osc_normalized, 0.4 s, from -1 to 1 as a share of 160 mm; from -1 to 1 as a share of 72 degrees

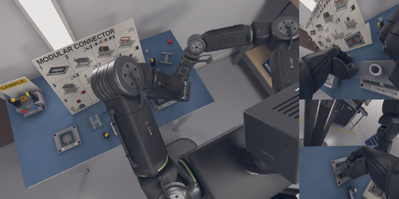R 403 -72 941, 1 -1 -100, -59 80 -1, 17, tips 12 25 104, 20 54 105, 5 55 105, -8 34 51, -17 33 46. L 407 60 941, 0 0 -100, -80 -60 0, 18, tips 14 -25 104, 19 -54 104, 5 -55 105, -8 -34 52, -17 -33 47. Base. Camera 151 245 1711, 30 -19 -94, -44 -90 4

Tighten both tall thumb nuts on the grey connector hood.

[0.000, -0.001, -0.002, -0.003, -0.002, -0.487, 0.95, 0.004, 0.008, -0.003, 0.001, -0.007, -0.002, 0.002, -0.006, 0.000, 0.000, -0.001, -0.008, -0.003, 0.007, -0.014, -0.006, 0.001, 0.001, -0.005, 0.001, -0.472, 0.94, 0.000, -0.037, -0.016, -0.003, 0.011, -0.005, 0.000, 0.013, -0.007, 0.001, 0.001, -0.014, -0.002, 0.000, -0.009, 0.000, 0.000, 0.000]
